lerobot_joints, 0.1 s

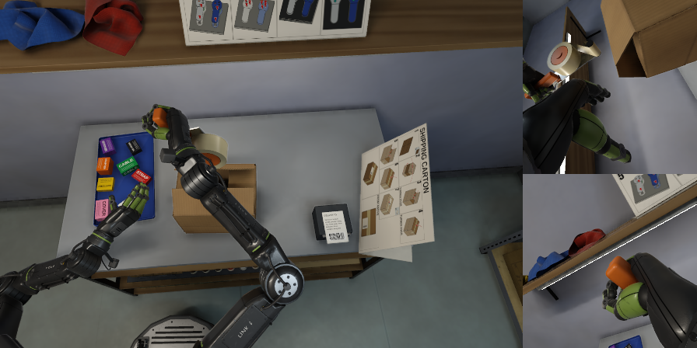R joints 105 48 -75 91 68 -32 99, 623 -122 557, 40 88 -23, 90 -34 28, 0, tips 18 45 116, 20 38 95, 5 37 67, -11 32 64, -20 30 68. L joints 50 24 -58 123 -8 -59 -17, 538 -2 287, 97 14 -17, -18 96 -22, 95, tips 15 8 124, 21 -102 125, 4 -103 126, -12 -103 121, -28 -102 103. Torso joints 457. Base. Camera 135 -388 1237, 44 -1 -90, -2 -100 1
{"right_j1.pos": 105.4, "right_j2.pos": 48.0, "right_j3.pos": -74.9, "right_j4.pos": 91.2, "right_j5.pos": 67.8, "right_j6.pos": -31.7, "right_j7.pos": 99.0, "right_grip.pos": 0, "right_thumb_x.pos": 18.4, "right_thumb_y.pos": 45.0, "right_thumb_z.pos": 115.5, "right_index_x.pos": 19.7, "right_index_y.pos": 37.7, "right_index_z.pos": 95.5, "right_middle_x.pos": 5.3, "right_middle_y.pos": 37.1, "right_middle_z.pos": 66.7, "right_ring_x.pos": -10.6, "right_ring_y.pos": 31.8, "right_ring_z.pos": 63.5, "right_little_x.pos": -19.8, "right_little_y.pos": 29.6, "right_little_z.pos": 68.3, "left_j1.pos": 50.2, "left_j2.pos": 23.9, "left_j3.pos": -58.4, "left_j4.pos": 123.2, "left_j5.pos": -7.5, "left_j6.pos": -59.5, "left_j7.pos": -17.4, "left_grip.pos": 99, "left_thumb_x.pos": 14.8, "left_thumb_y.pos": 7.9, "left_thumb_z.pos": 124.2, "left_index_x.pos": 21.1, "left_index_y.pos": -102.4, "left_index_z.pos": 125.3, "left_middle_x.pos": 4.1, "left_middle_y.pos": -102.6, "left_middle_z.pos": 125.5, "left_ring_x.pos": -12.4, "left_ring_y.pos": -103.1, "left_ring_z.pos": 121.2, "left_little_x.pos": -28.3, "left_little_y.pos": -102.1, "left_little_z.pos": 103.4, "t1.pos": 456.6, "forward.pos": 0.0, "left.pos": 0.0, "turn_left.pos": 0.0}

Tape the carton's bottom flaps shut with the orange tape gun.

{"right_j1.pos": 105.3, "right_j2.pos": 52.9, "right_j3.pos": -74.3, "right_j4.pos": 89.5, "right_j5.pos": 79.9, "right_j6.pos": -30.8, "right_j7.pos": 85.9, "right_grip.pos": 0, "right_thumb_x.pos": 21.9, "right_thumb_y.pos": 69.7, "right_thumb_z.pos": 100.8, "right_index_x.pos": 18.5, "right_index_y.pos": 28.0, "right_index_z.pos": 90.0, "right_middle_x.pos": 5.4, "right_middle_y.pos": 39.1, "right_middle_z.pos": 63.5, "right_ring_x.pos": -11.1, "right_ring_y.pos": 33.8, "right_ring_z.pos": 59.1, "right_little_x.pos": -17.8, "right_little_y.pos": 30.1, "right_little_z.pos": 68.5, "left_j1.pos": 51.2, "left_j2.pos": 13.9, "left_j3.pos": -54.2, "left_j4.pos": 119.1, "left_j5.pos": -6.0, "left_j6.pos": -70.9, "left_j7.pos": -11.6, "left_grip.pos": 100, "left_thumb_x.pos": 14.9, "left_thumb_y.pos": 8.5, "left_thumb_z.pos": 124.5, "left_index_x.pos": 21.1, "left_index_y.pos": -103.0, "left_index_z.pos": 125.4, "left_middle_x.pos": 3.8, "left_middle_y.pos": -102.7, "left_middle_z.pos": 125.4, "left_ring_x.pos": -12.5, "left_ring_y.pos": -103.1, "left_ring_z.pos": 121.2, "left_little_x.pos": -28.4, "left_little_y.pos": -102.1, "left_little_z.pos": 103.4, "t1.pos": 456.8, "forward.pos": -0.1, "left.pos": 0.1, "turn_left.pos": 0.0}
